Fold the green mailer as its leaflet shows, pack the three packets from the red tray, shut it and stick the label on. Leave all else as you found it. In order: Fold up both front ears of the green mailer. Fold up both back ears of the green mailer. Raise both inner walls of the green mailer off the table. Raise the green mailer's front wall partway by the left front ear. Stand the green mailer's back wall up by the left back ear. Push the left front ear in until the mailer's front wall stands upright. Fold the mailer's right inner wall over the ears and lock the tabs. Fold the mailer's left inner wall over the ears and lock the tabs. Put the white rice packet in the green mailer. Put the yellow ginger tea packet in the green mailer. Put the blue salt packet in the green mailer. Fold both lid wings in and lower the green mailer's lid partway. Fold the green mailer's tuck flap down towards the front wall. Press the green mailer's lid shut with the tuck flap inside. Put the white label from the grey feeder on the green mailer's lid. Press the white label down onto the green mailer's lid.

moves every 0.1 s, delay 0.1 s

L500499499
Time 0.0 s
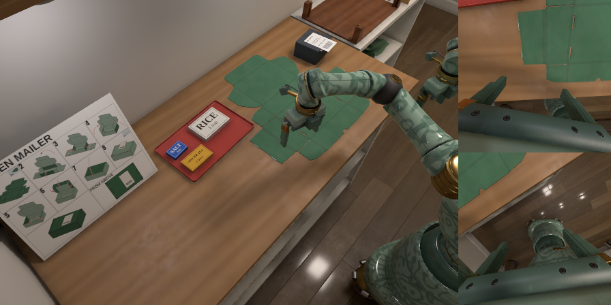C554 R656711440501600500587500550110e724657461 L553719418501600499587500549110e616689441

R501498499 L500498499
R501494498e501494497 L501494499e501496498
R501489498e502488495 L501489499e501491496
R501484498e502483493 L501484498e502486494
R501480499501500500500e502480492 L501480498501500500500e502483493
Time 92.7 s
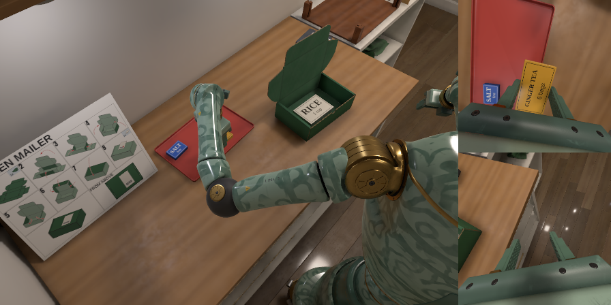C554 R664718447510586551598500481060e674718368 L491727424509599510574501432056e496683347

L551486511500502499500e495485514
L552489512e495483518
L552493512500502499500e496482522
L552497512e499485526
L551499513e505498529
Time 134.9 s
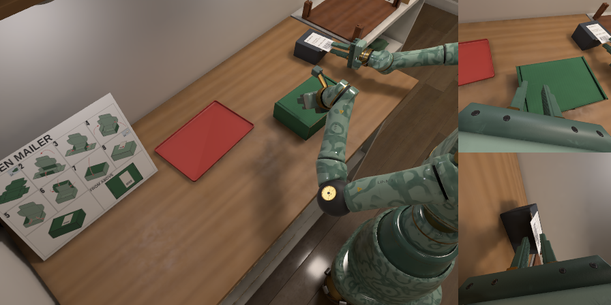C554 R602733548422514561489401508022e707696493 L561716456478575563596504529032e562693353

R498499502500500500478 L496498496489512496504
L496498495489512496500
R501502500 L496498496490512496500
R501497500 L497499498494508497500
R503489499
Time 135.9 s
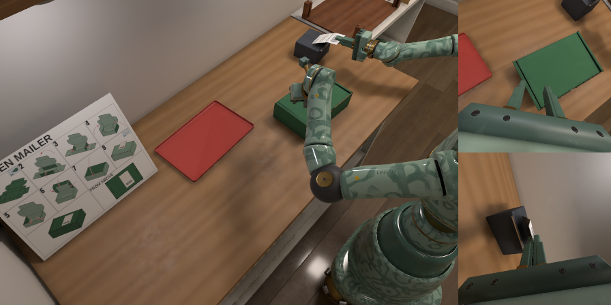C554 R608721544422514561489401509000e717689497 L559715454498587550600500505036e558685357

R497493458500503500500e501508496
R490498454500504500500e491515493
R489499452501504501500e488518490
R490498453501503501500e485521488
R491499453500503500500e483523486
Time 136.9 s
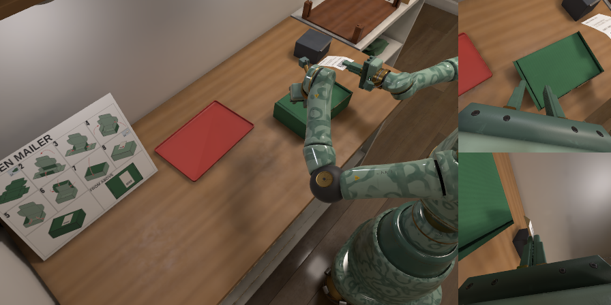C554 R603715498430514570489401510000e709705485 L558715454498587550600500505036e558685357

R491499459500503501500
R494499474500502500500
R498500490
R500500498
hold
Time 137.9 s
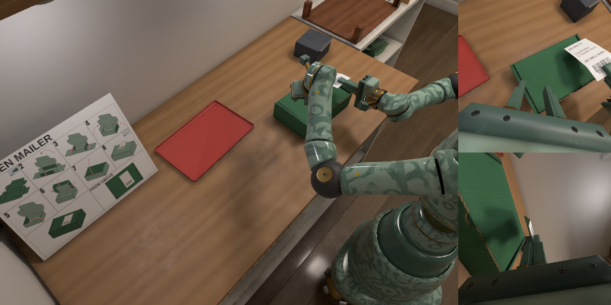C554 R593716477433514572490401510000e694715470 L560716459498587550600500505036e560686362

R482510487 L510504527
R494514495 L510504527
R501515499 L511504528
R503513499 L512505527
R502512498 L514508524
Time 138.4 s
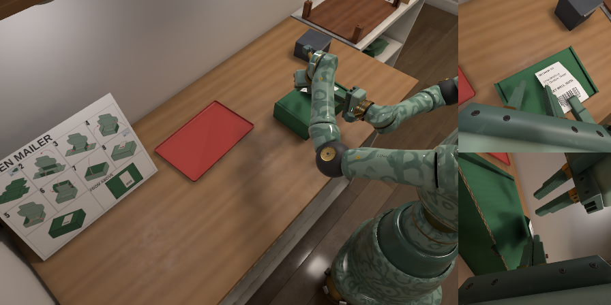C554 R585722471433514573491401510000e686715465 L565719474498587550600500505036e565686376

R502512498 L516510521
R501509498 L518511519
R501507499 L518512517
L512515510
L504516503
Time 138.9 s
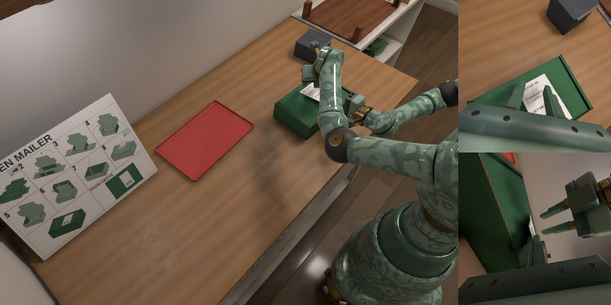C554 R586728471433514573490401510000e687716463 L574725486498587550600499505036e573687387

L500512500
L500508499
L501505500
R501499500500500500514 L500504500
R500498500 L500504499
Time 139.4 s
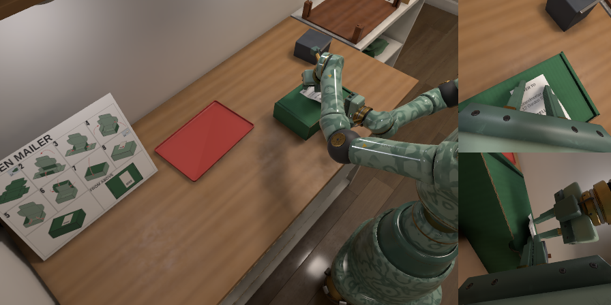C554 R586728471432514572490401510000e687716464 L575731487498587550600500505036e575689387

R500497500
hold
hold
L500503500
hold
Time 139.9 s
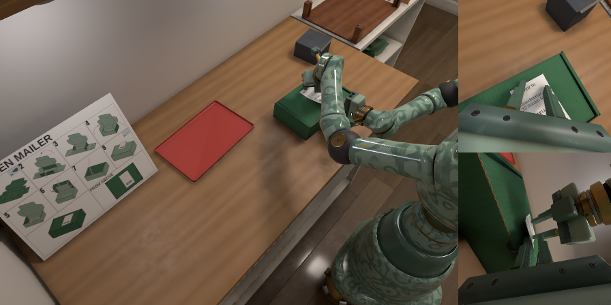C554 R586727471433514572490401510014e687716464 L575731487498586550600500505036e575689387

R501499499
R504497496
R508495492 L500504500
R512494487
R516494488e509504497
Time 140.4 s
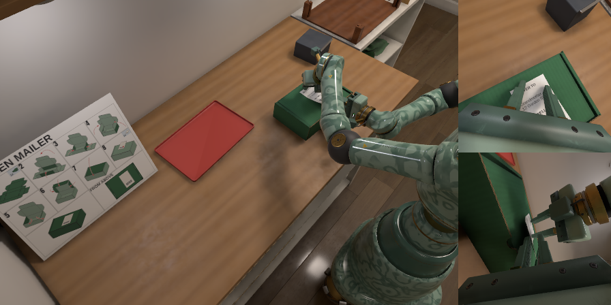C554 R588726469432514572490401510014e688717463 L575731487497586550600500505036e575689387

R524493506e520500511
R533492526500500500503e533496524 L500502499
R537491535e539491529 L501496498
R537489536501501501516e539487529 L504490496
R536485535e539483528 L511491488500500500500
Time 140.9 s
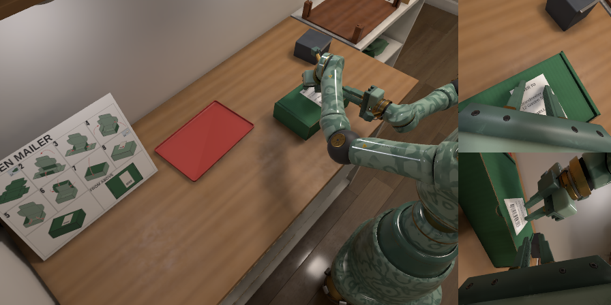C554 R602722475432515572490401511017e702716471 L575731487498587550600500505036e575689387

R535481535500500500519e539479527 L517499481
R534479534500500500500e538476525 L513506486
R534479534501501500518e538473523 L506509495
R534478534e538469521 L501508499
R531479532e536467518 L500505499
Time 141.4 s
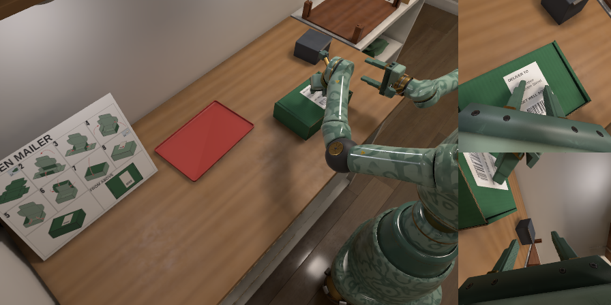C554 R621712493433514572490401510070e724704485 L581731481497586550600500505036e573692382

R519487519 L500503499
R506496506 L500502499
L501495498
R499499500500500500500 L504489495
R500499500 L511491488
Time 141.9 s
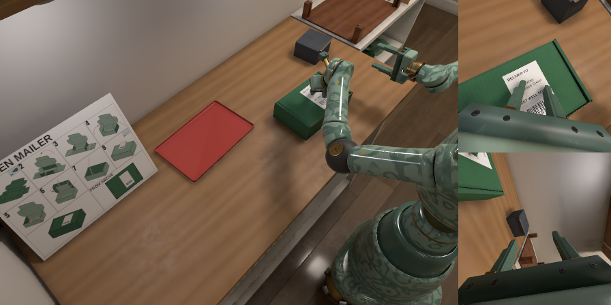C554 R630707502433514573490401510070e734695490 L581731481497586550600500505036e573692382

L516500483
L512507487
L505509495
L502508499
L501505500
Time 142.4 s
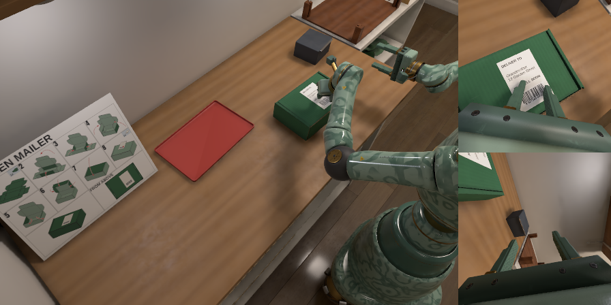C554 R630707502433514573490401510070e734695490 L586731475497587550600500505036e573695377

hold
L500502500
R500500500 L500493500
L498483498500500499508
L487474490500500500500
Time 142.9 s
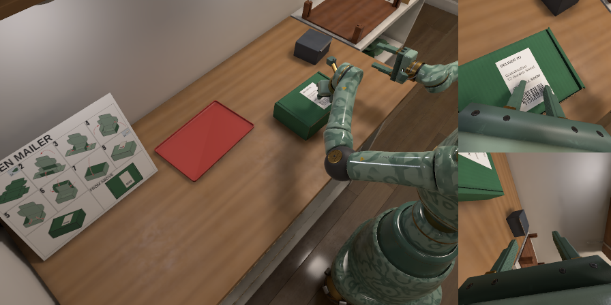C554 R630707502433514573490401510070e734695490 L586731475497587550600500505036e572695378

L475471482500500500517
L468470478
L468471477499500500508
L468470478499500500500
L468470478500500499509
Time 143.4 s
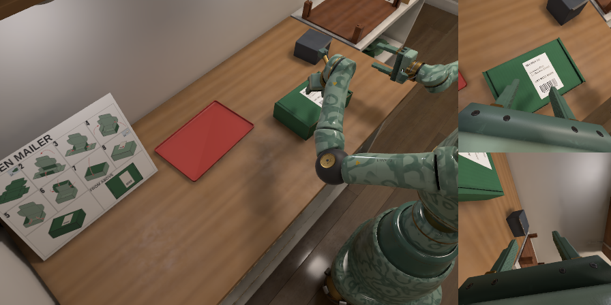C554 R630707502433514573490401510070e734695490 L573716466497586550600500505061e563687370

L468471477
L471474479
L482482487
L493493495
hold
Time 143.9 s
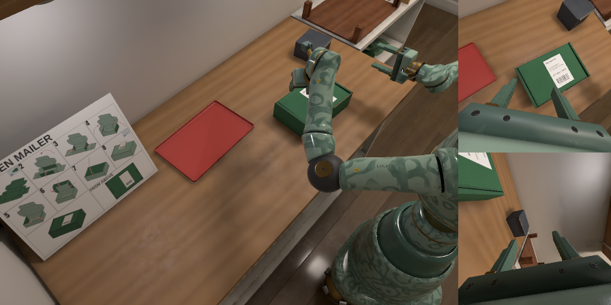C554 R630707502433514573490401510070e734695490 L558702456498586550600500505070e556679360

hold
hold
hold
hold
hold
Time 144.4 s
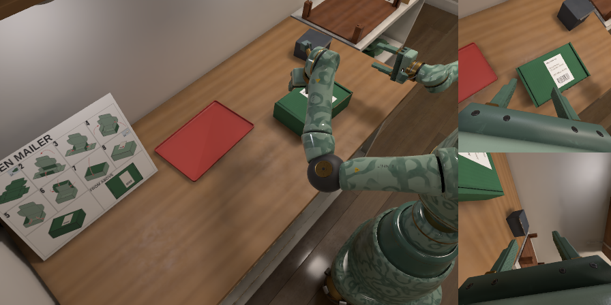C554 R630707502433514573490401510070e734695490 L558702456498586550600500505070e556679360

hold
hold
hold
hold
hold
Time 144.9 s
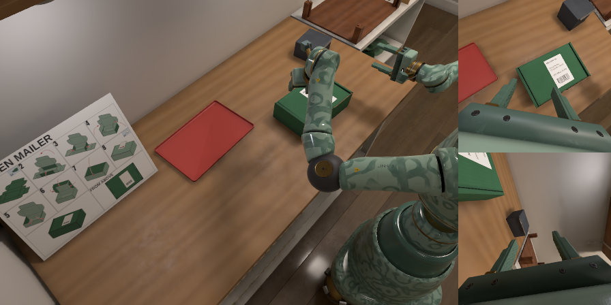C554 R630707502433514573490401510070e734695490 L558702456498586550600500505070e556679360

done
